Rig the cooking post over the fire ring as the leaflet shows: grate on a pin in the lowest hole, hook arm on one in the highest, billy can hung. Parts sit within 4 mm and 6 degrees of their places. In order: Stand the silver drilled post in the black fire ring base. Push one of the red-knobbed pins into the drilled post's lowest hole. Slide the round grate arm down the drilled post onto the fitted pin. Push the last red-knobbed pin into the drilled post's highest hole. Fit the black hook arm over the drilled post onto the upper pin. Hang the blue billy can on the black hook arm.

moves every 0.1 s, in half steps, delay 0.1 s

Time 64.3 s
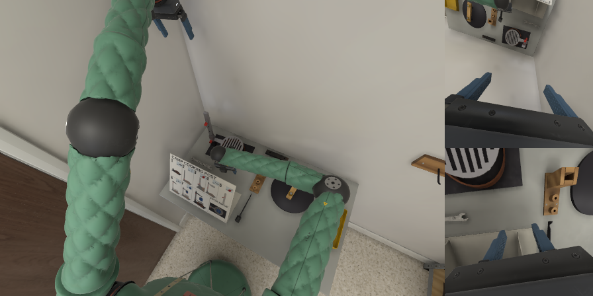C559 R485775363515599495593484466053e580689301 L448609433515598511410509543110e437572299

R539552375448518537500
R533544375450518536500
R527538377454518533500
R519528390459516529500
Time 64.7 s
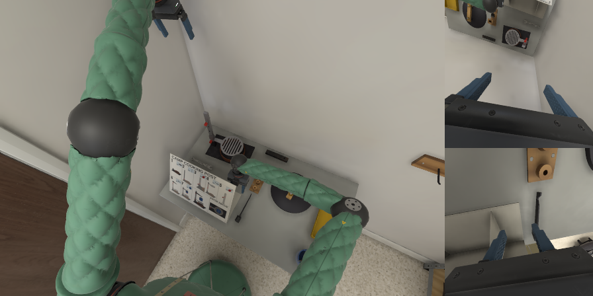C559 R493786338488591461591494459053e596702284 L448609433515598511410509543110e437572299

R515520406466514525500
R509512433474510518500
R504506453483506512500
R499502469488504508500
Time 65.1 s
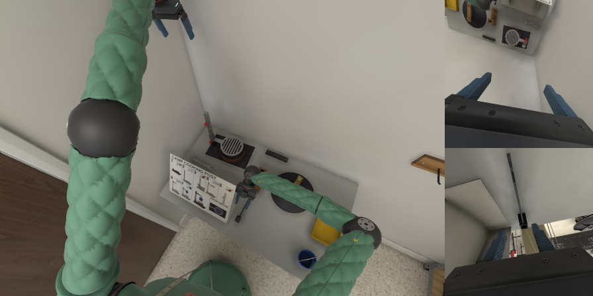C559 R497791319468576443587499451053e604712270 L448609433515598511410509543110e437572299

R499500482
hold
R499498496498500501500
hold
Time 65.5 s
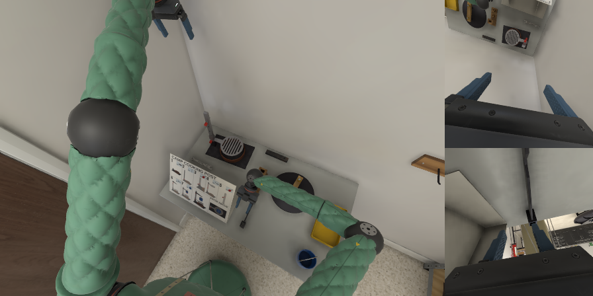C559 R497791315465571439586500449053e606714267 L448609433515598511410509543110e437572300

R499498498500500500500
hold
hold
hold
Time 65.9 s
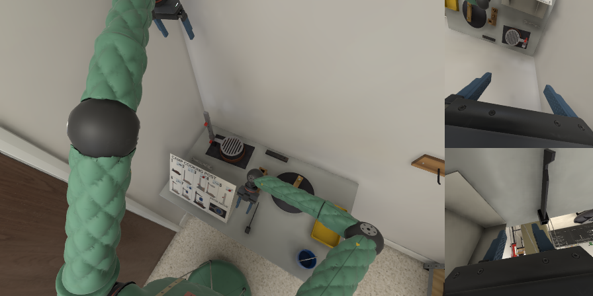C559 R497791314464571439586500449053e606714267 L448609433515598511410509543110e437572299

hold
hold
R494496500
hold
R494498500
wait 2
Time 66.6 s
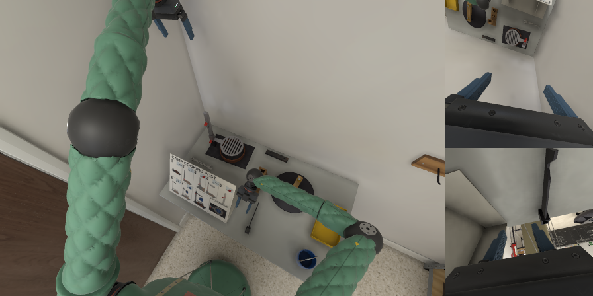C559 R496791315464571439586500449053e605714268 L448609433515598511410509543110e437572299

R514496479500498500500
R533498457500494500500e522490475
R550504430500492500500
R552512417500490500500
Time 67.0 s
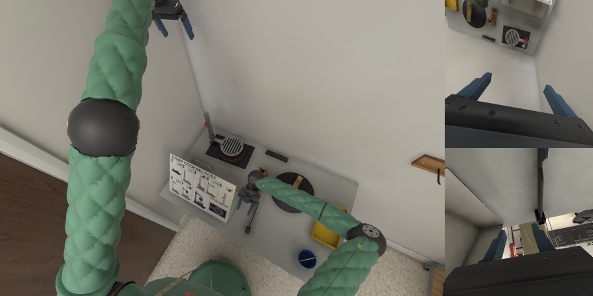C559 R500791311465571438587500451053e608713264 L448609434515598511410509543110e437572299

R528528420500492500500
R499542434
R482548447
R480546456
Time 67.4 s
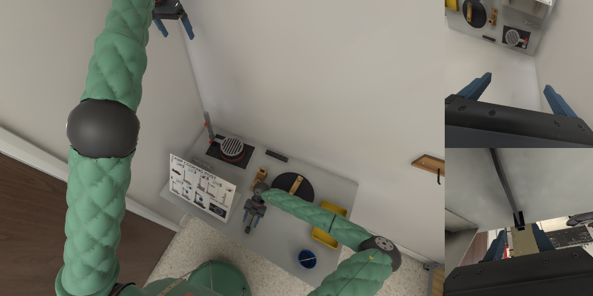C559 R506797295468571437590501456053e614714255 L448608433515598511410509543110e437572300

R483528472
R490516480
R495504491
hold
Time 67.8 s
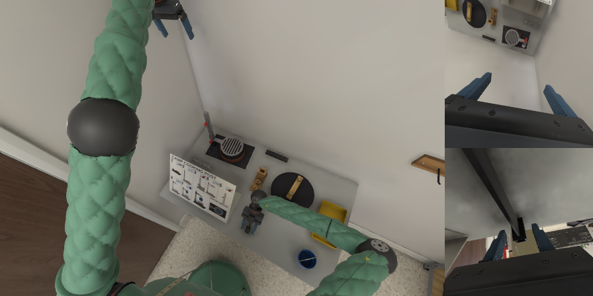C559 R503804289468571437590500456053e613718253 L448609434515598511410509543110e437572300

hold
R498496501500500500460
R498498501500500500460
R498498499499500498460
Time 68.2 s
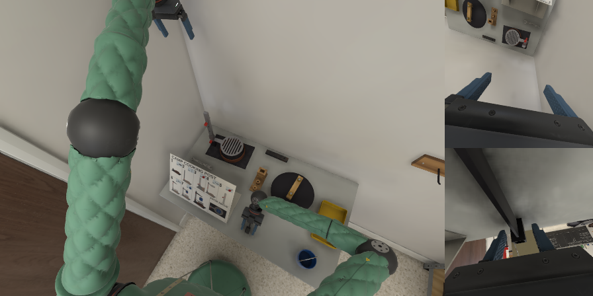C559 R503805288468571437590500456046e613718253 L448609433515598511410509543110e437572300

R498498499499500498465
R498496499
hold
hold
hold
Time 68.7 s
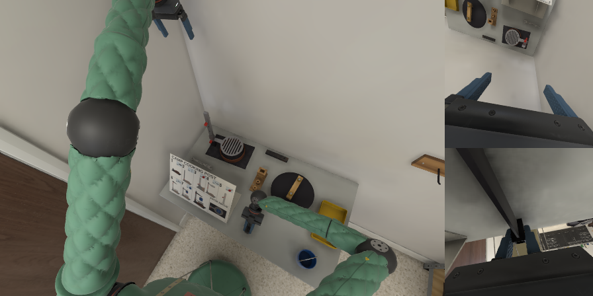C559 R503805288469571436590500456023e613718253 L448609433515598511410509543110e437572300

R498488499
R498476501
R498454507500502500500
R497432518500506500500
R493416540500516500500e509464510
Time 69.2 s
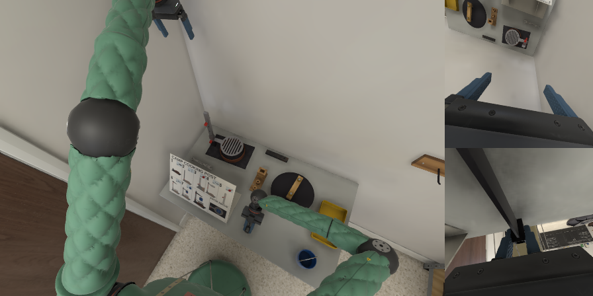C559 R503800289468570437589500455023e614716253 L448609433515598511410509543110e437572300

R490410564500524500500
R486412592500534500500
R482424606500538500500
R477430616500542500500
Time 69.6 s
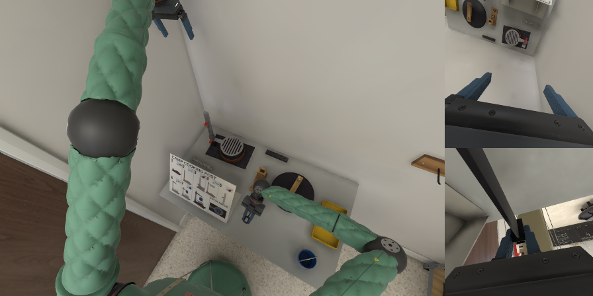C559 R501783301459571442581500441023e616709255 L448609433515598511410509543110e437572300

R475434618500544500500
R471436618502544499500
R468434621502544501500e478480544
R467434619502542501500e475480547
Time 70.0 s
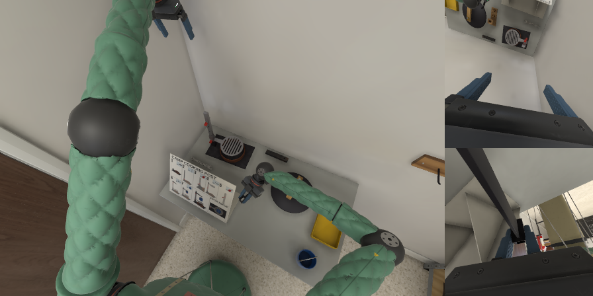C559 R497770326443570457560499420023e614705261 L448609434515598511410509543110e437572300

R466434621500542500500
R463434618500540500500
R462434616502538499500
R460432615502538499500
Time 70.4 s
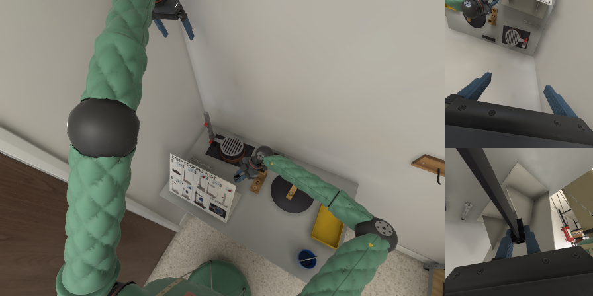C559 R490757351433570475534499406023e609700270 L448609433515598511410509543110e437572299

R459432613502536499500
R457430613502534499500
R457430613502534499500
R456430611499532498500
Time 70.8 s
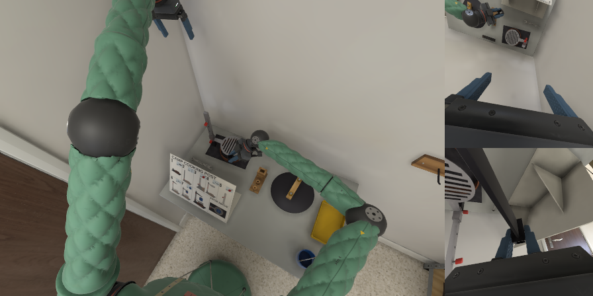C559 R483743375429570493510500400023e601694281 L448609433515598511410509543110e437572299

R457428613499532498500
R456430611502530499500
R457432607502530499500
R456430610502530499500
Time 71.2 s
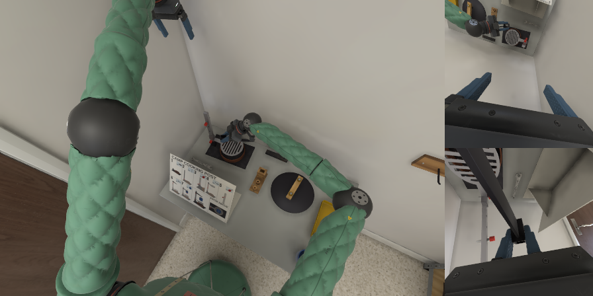C559 R475730399429570508488499401023e590686293 L448609434515598511410509543110e437572299

R456430610501528498500
R459438600501524498500
R461440593502522499500
R469452576502518499500
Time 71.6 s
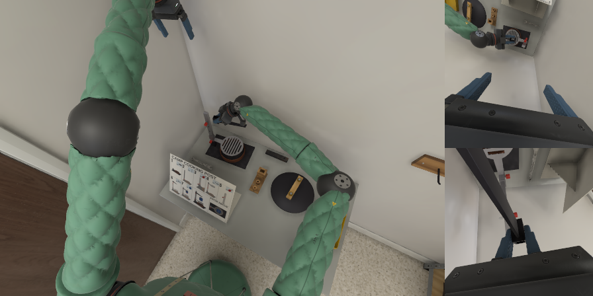C559 R466716421432570521469499405023e576677305 L448609433515598511410509543110e437572299

R476460559502516499500
R483472541501512498500
R489480526501508498500
R491486513
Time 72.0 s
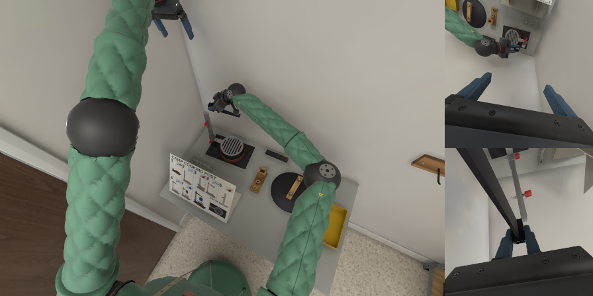C559 R462708435435570529459500409023e566671311 L447609434515598511410509543110e437572299

R498492507
hold
hold
hold
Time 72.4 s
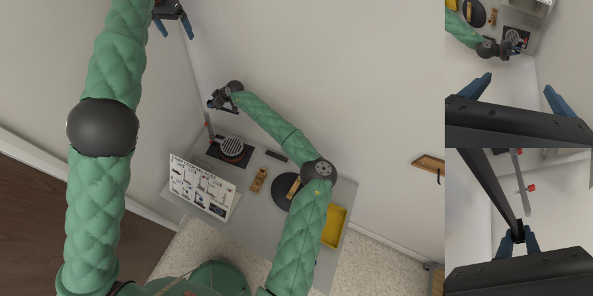C559 R461707437435570530458500409023e564670312 L448609433515598511410509543110e437572299

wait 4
R499494496
hold
hold
hold
R489498493
R478500490500502500500
R464502486498502501500
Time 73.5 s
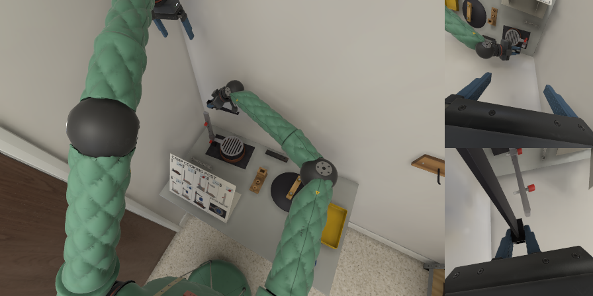C559 R460707437435570530458500409023e564670312 L448609433515598511410509543110e437572299

R459504483
R464506484
R476510489
R488514493
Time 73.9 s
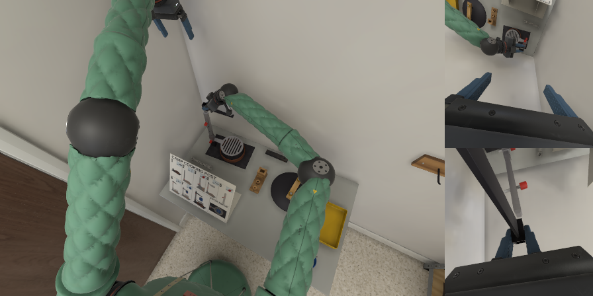C559 R452709434435570530457499410023e562670313 L447609433515598511410509543110e437572299

R497518497
R499520498
R499522496
R499528496
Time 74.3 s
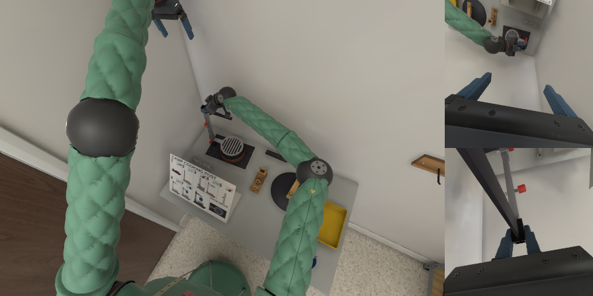C559 R451714434435570530457499410023e561673314 L448609434515598511410509543110e437572299

R499538496
R499552498
R498558499
R498552499
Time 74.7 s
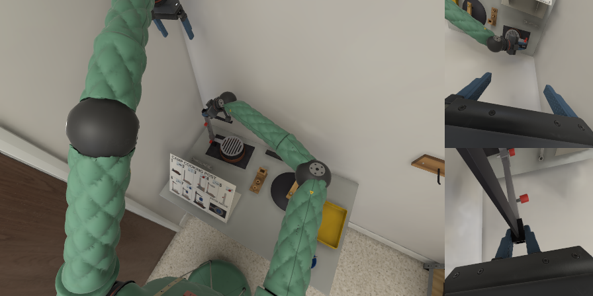C559 R452721434435570530457499410023e561676314 L448609433515598511410509543110e437572299

R497540497
R499524496
R499510496
hold
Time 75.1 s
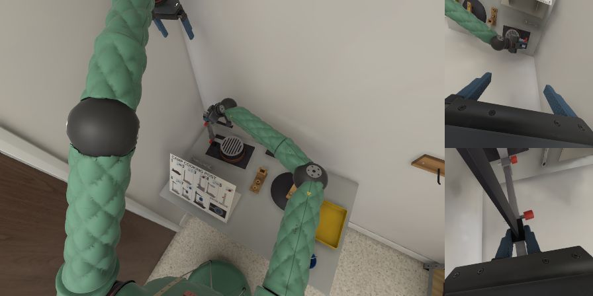C559 R452731434435570530457499410023e560682313 L448609434515598511410509543110e437572299

hold
hold
hold
hold
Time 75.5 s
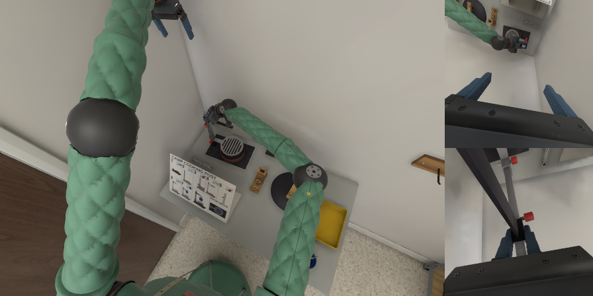C559 R451732434435570530457499410023e560682313 L448609433515598511410509543110e437572299

R498498499500500500522
hold
hold
hold
hold
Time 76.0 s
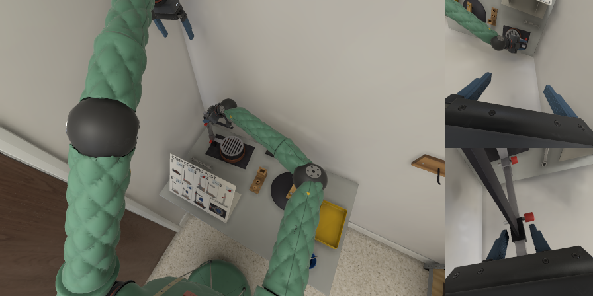C559 R451732434435570530457499410045e560682314 L447609433515598511410509543110e437572299

hold
R503492495
R512484490
R528466483
R546448473501500502500
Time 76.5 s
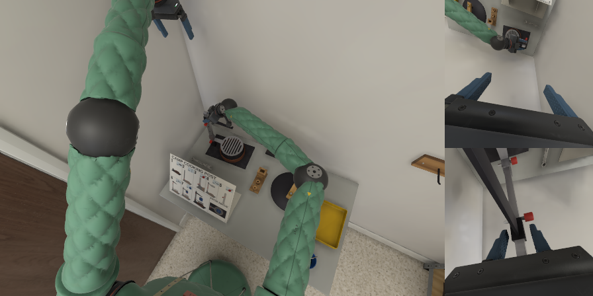C559 R453730433435570530457499410045e563681312 L447609434515598511410509543110e437572299

R564436456497502509540
R574442436491504517540
R581454415486508529540
R581470396479510540540
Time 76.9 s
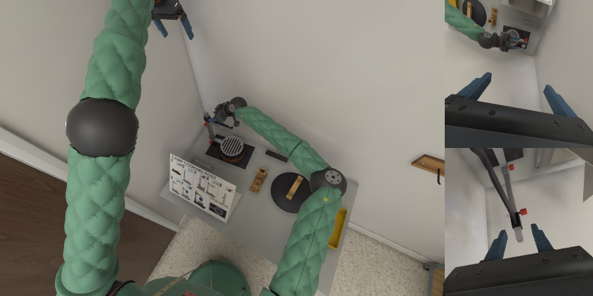C559 R464720425432567530455494411061e576678305 L447609433515598511410509543110e437572299

R577488383473510548527
R576496377468510554500
R571500376466508554500
R567502377464508555500
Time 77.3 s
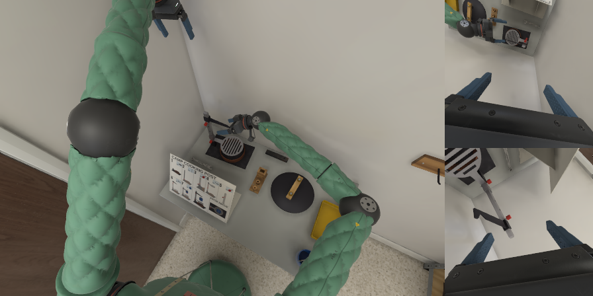C559 R483716400414544526456461419110e604695278 L448609433515598511410509543110e437572299

R568508373460508554500
R567508377457508553500
R571512374455508551500
R569512377454506549500
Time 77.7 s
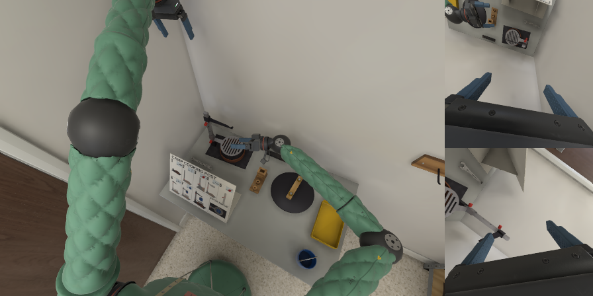C559 R497718374404517523472427438110e618711250 L448609433515598511410509543110e437572299

R571516376451506546500
R568518381451508544500
R566522382448508541500
R568526379445510540500
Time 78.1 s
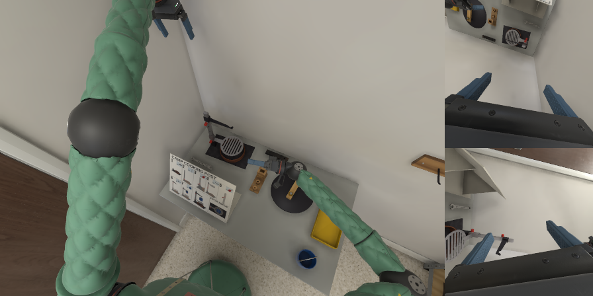C559 R512722349404494528497405469110e627716219 L448608433515598511410509543110e437572300

R568528381446510537500
R570534379444512536500
R568536381443514532500
R566540382442516528500
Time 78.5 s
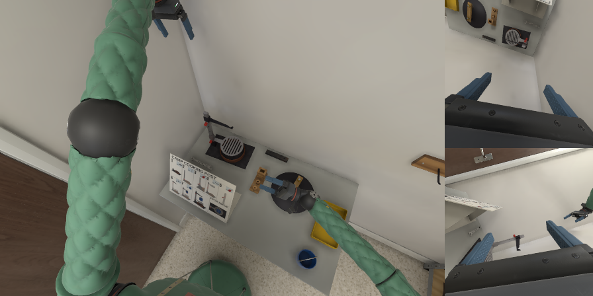C559 R525727328409484538518402501110e632710197 L448608433515598511410509543110e436573300

R565544384441518526500
R564548388443520526500
R564552389442524524500
R562556389442526522500
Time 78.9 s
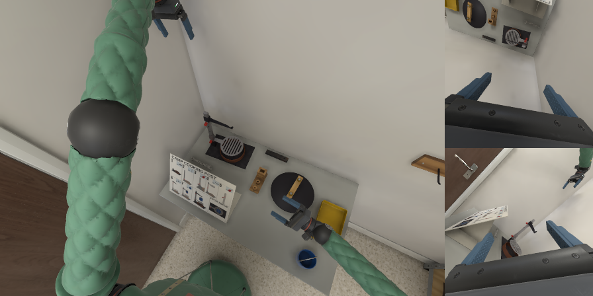C559 R539736304418487556539416537110e635688172 L448608433515598511410509543110e436573301

R563560389443528519500
R560564394445530519500
R559568392445534519500
R557572393447536518500
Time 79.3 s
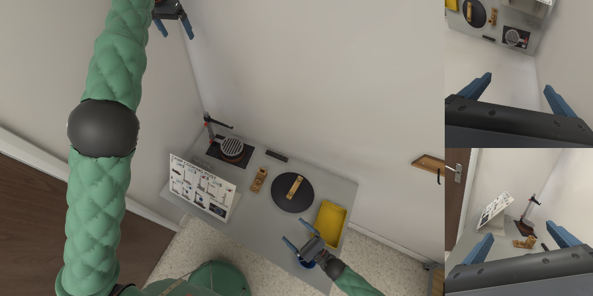C559 R552749281433503574560443556110e633662159 L448609433515598511410509543110e436573301

R558576395449538518500
R557580397451540517500
R551582401455542516500
R548582404457542515500
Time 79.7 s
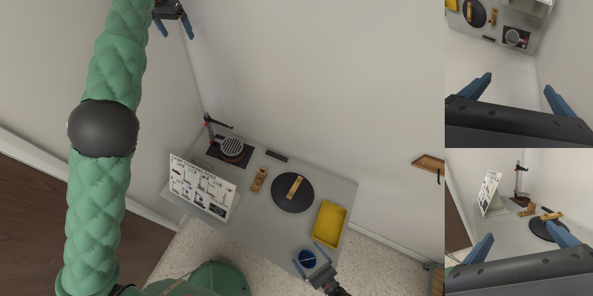C559 R565765260453524585581473552110e630647155 L448609433515598511410509543110e436573301

R543576414462538514500e498502492
R535564429470532511500
R526550446478526509500
R516534464485520507500
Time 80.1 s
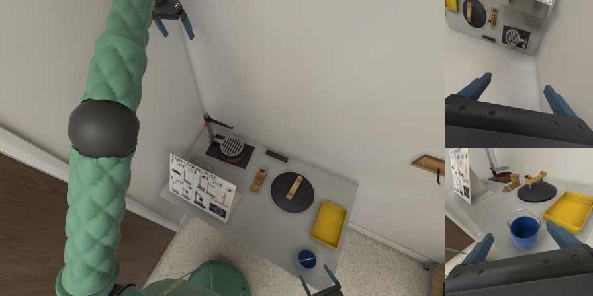C559 R575782240475545586595496530110e630645154 L448609433515598511410509543110e436574301

R511522476490512503500
R506512484494508502500
R502504491496504501500
hold
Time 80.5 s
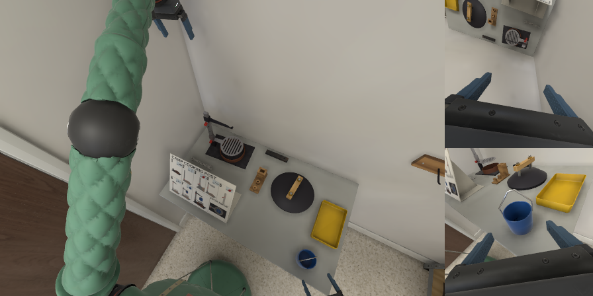C559 R578787236481550585598500522110e630646154 L448609433515598511410509543110e436574301

R498498499
hold
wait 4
R496498501
hold
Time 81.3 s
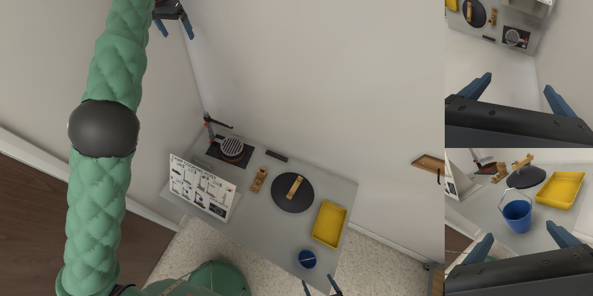C559 R578787236481550584598500522110e630646154 L448609433515598511410509543110e436574301

hold
hold
R495502510
R492510523500502500500
R487520541
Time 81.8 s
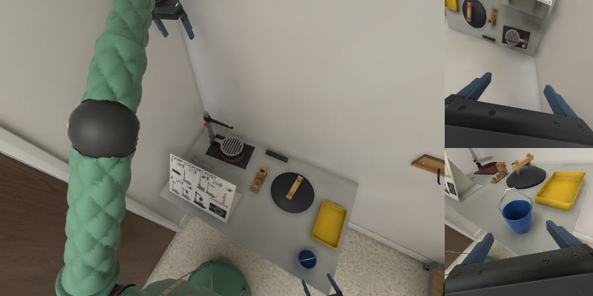C559 R577788237481550584598500522110e630647154 L448609433515598511410509543110e436574301

R485528553502502499500
R481532560501502498500
R483530560
R487528552
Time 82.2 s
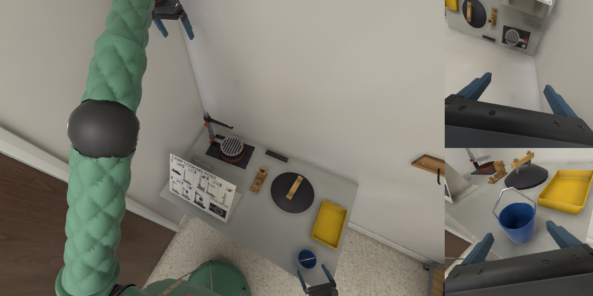C559 R575794247483550585598500520110e632659156 L448609433515598511410509543110e436574301

R488524543
R490514528
R494506514
R497500505
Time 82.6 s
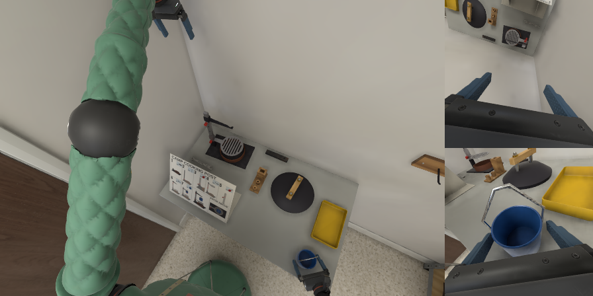C559 R573799257483550585598500520110e633669158 L448609433515598511410509543110e436573301

hold
hold
R498498499500500500460
R498498499500500500460
R498496499500500500460
